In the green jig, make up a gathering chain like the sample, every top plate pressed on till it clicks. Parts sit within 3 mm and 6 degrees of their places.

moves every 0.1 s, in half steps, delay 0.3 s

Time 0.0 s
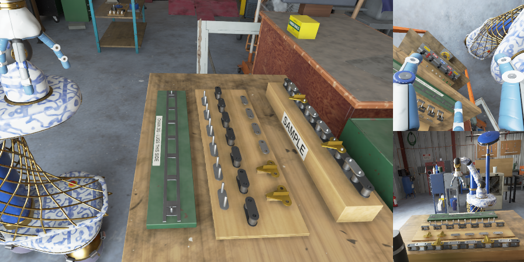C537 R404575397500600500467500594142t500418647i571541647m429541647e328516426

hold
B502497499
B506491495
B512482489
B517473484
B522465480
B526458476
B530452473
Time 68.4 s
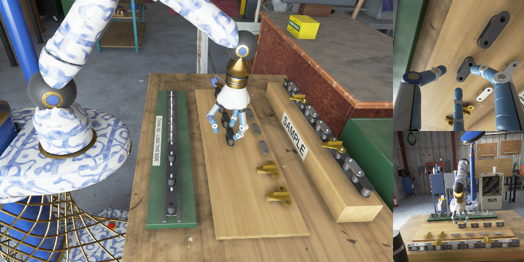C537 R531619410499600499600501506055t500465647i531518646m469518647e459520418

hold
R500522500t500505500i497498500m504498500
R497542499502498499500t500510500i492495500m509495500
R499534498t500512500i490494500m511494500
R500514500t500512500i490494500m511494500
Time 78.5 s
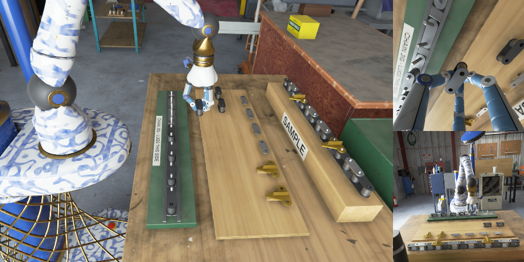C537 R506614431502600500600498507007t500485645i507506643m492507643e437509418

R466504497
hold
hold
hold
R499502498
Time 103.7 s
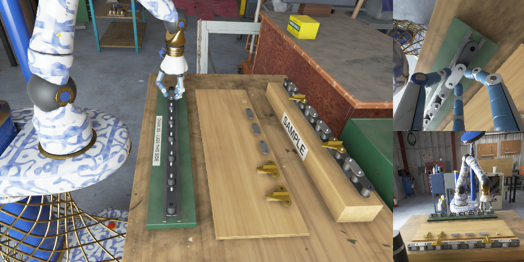C537 R484619460497600501600503506029t500475647i518511646m481511645e430509425

Rt500490500i511506501m490505501
Rm491505501
hold
hold
hold
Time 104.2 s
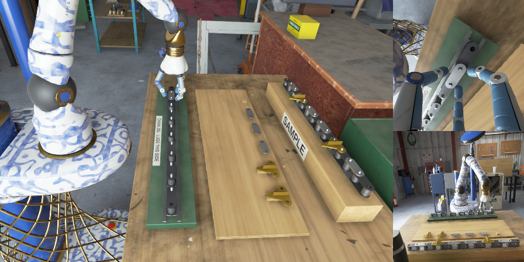C537 R484619460497600501600503506046t500467647i526515646m474515646e430509425

R500498500
R500484500
R506470498
R532476493
R563490489e528514525
R588498488
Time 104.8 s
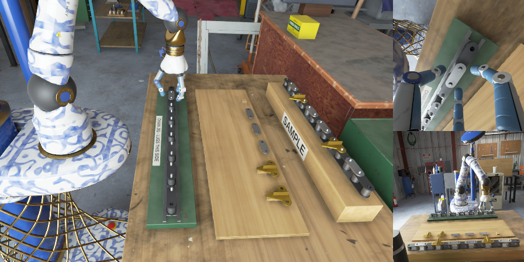C537 R484618460497600501600503506055t500464647i530517647m470518646e430509424

R596502487499500498500
R599504483
R601506483
R602510484500500496500
R602512484
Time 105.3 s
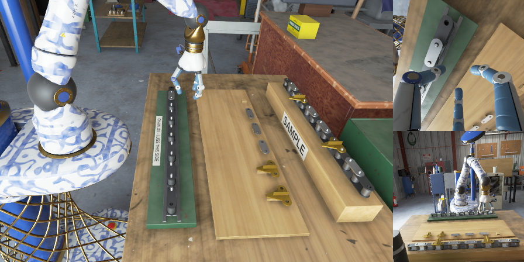C537 R499615458497600501600503506055t500464647i530518647m470518646e438513430

R601514483500498496500
R599516483
R600520485
R598522486500500496500
R583520487
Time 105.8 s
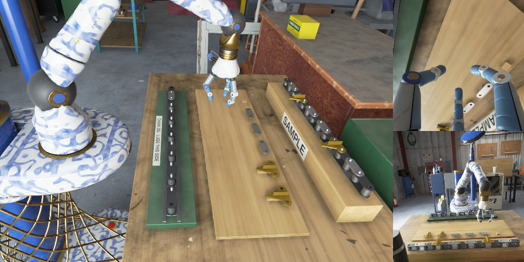C537 R530617452498600500600502506055t500464647i530518647m470518646e457525434

R563516489
R534508495
R511502500
hold
hold
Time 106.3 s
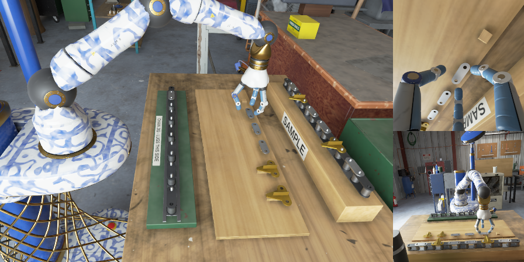C537 R553622448499600500600501507055t500464647i530518647m470518646e475543433

R500516500t500503500i497498500m502499501
R501530502t500509500i492496500m506496501
R503524501499500498500t500513500i489494500m510494500
R500512500t500513500i489494500m511493500
Rt500503499i497498499m504498499
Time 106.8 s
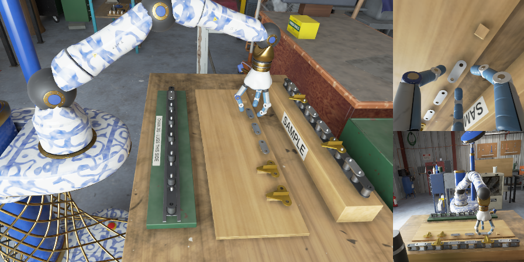C537 R555624448500600500600500507054t500464647i530517647m470518646e476545433

Rt500504498i494497498m506497498
Ri496497498
Rt500506499i495496499m505496499
Rt500505499i496497499m504497499
hold
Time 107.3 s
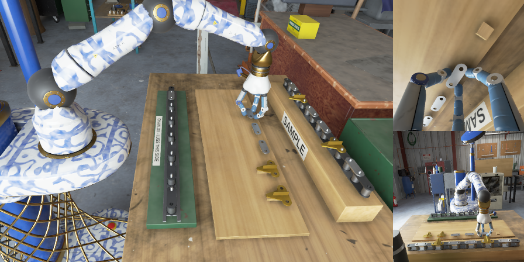C537 R555627448501600500600499507031t500476646i520512646m479512646e477546433

R502500499
R502488499
R495476498
R471472486
R442474474e449434497
R421474465i498496499m502497499e434420492
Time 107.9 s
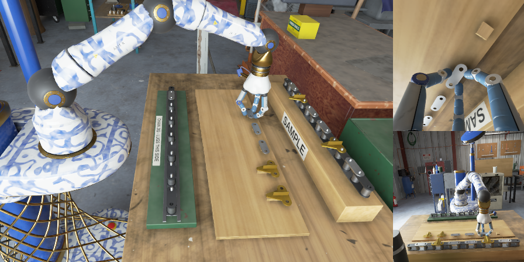C537 R555627448501600500600499507026t500477646i517511646m483511646e477545433

R410472459e428420482
R405474457e427426474
R402478456e427434469
R404482455e429442469
R405488457
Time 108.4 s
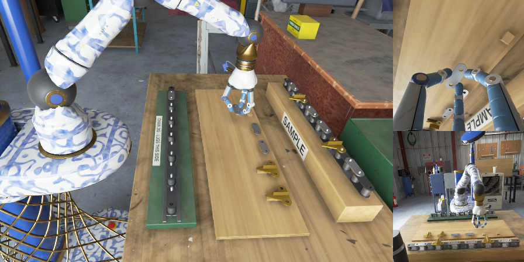C537 R539620441502600500600498507027t500477647i517511646m483511646e462528431

R405492457
R404494455
R401498454
R406500456
R422504463
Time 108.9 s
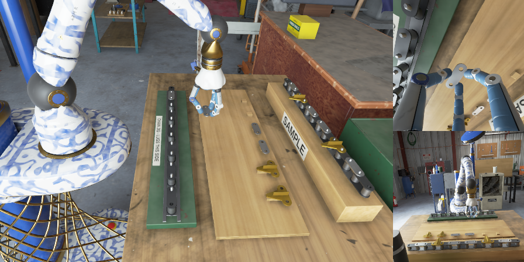C537 R512616429502600500600498507027t500477647i517511646m483511646e441511421

R438504471
R465502484
R490500496i498496498m501496499
hold
R501500502501500502500
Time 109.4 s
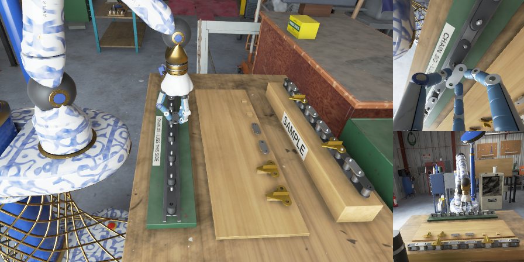C537 R489616419502600500600498507026t500477647i517511646m483511646e424505407

R500500500501500502500
hold
hold
R502502499497500503500
R502506499496498506500
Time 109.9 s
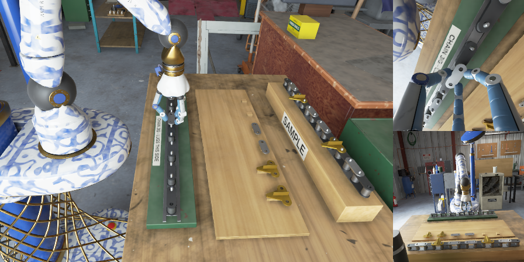C537 R487617419501600500600499507026t500477647i517510646m482511646e424504407

R500510500498498505500
R500508500
R500506500
R500508500
hold
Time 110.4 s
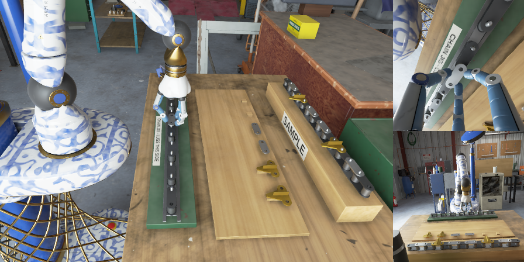C537 R487618419497600499600503508026t500477647i517510646m482511646e426505409

Ri499496499m501498499
hold
hold
R500500500t500503499i500498500m501499500
Rt500499500i499500500m500499500
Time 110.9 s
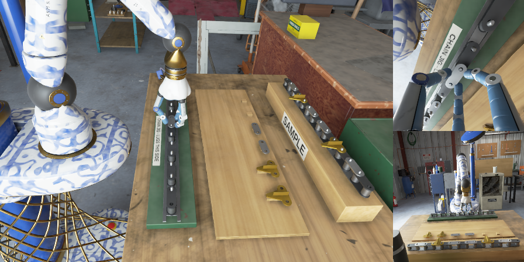C537 R487619419497600499600503508027t500476647i517510646m482510646e427505410

Ri501501500m499500500
Rt500498500i501501500m498501500
R500500500t500498500i503501500m497501500
Rt500497500i503501500m497502500
Rt500493499i509504500m492504500
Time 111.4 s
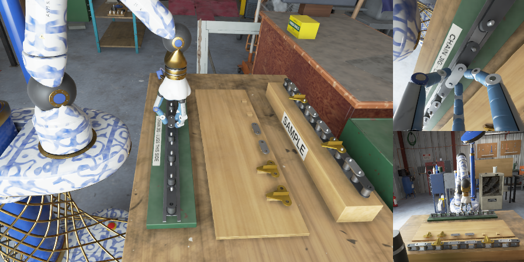C537 R488619419497600499600503507028t500475647i517511646m482511646e427505410

Rt500491499i511506500m489506500
Rt500493500
Ri506503500
hold
hold
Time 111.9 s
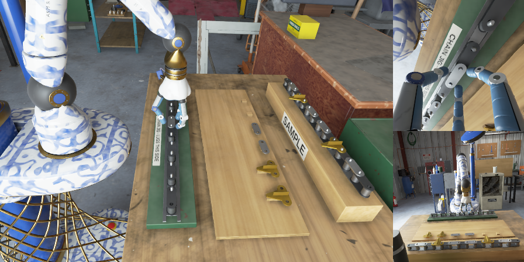C537 R488619419497600499600503507044t500468646i525514646m475515646e427505410

R500490500
R500474500
R518472501
R547484504
R575496508500500500500
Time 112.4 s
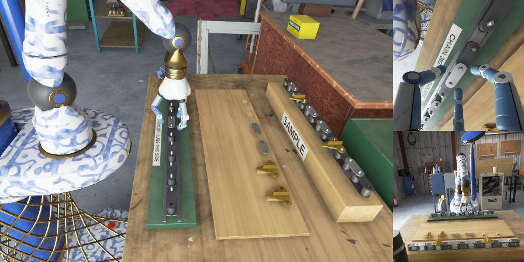C537 R488619419497600499600503508055t500464647i531518646m469518646e427505409

R591500510501500497500
R597502510
R600506511
R600510511501500497500
R600510511e573546531
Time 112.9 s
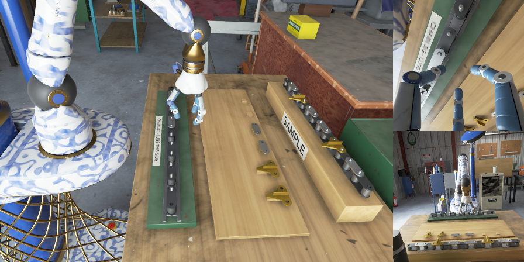C537 R502615420497600499600503507055t500464647i531518646m469518646e436508415

R599512509500500496500e572550527
R600516511e572556518
R599518509502502495500e571560510
R599520509
R587520507
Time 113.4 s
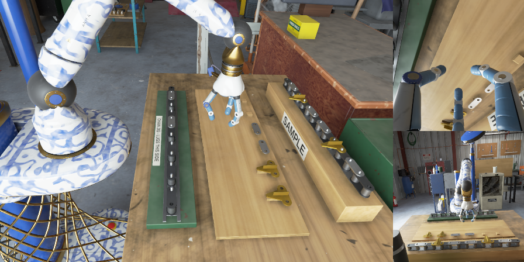C537 R527616422498600499600502507055t500464647i531518646m469518646e457520424

R572518507
R547512504
R520506502
hold
R500498500501500497500
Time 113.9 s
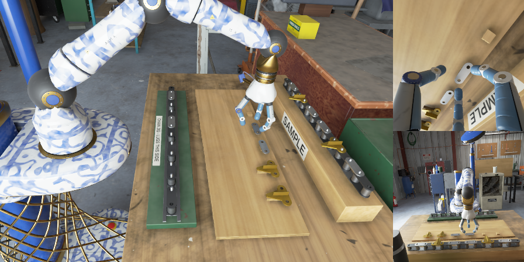C537 R554622424499600499600501506055t500464647i531518646m469518646e476539425

hold
hold
R500516500t500506500i496498501m504498501
R501530502500498500500t500512500i491495501m509495501
R503524501t500513499i490495500m510494500
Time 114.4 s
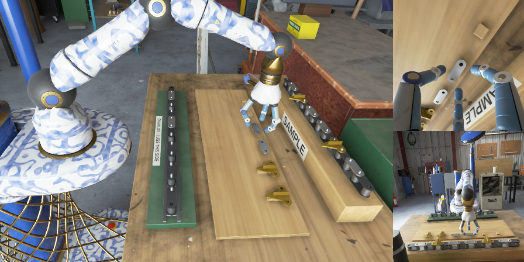C537 R557623425501600500600499506055t500464647i531518646m469518646e477541424

R500512500t500511500i489494500m511494500
Rt500503499i496498498m504498498
R500502500t500503499i496497498m504498498
Rt500506498i496497498m505496498
hold
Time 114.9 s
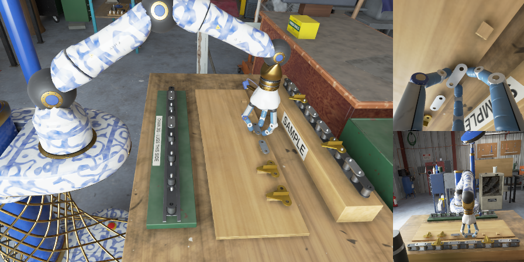C537 R557627425501600500600499507033t500477647i522513647m478513647e478542424

Rm503496499
Ri499497499
R500500500m500497499
R500488500i499496500
R495476498
